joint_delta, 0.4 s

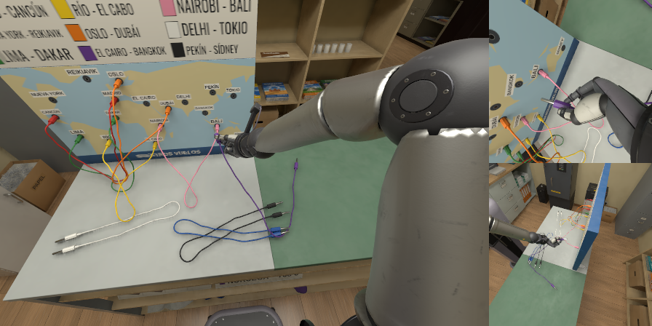R joints 144 8 20 110 -33 9 151, 574 23 214, 57 81 -13, 29 -34 -89, 4, tips 14 27 104, 13 50 106, 6 38 54, -8 36 48. Torso joints 788. Base. Head -6 49. Camera 128 -9 608, 66 -7 -75, -10 -99 0

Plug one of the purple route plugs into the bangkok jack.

R379441579220695251495496t502514495i503485494m500500499r500500500 B500500500
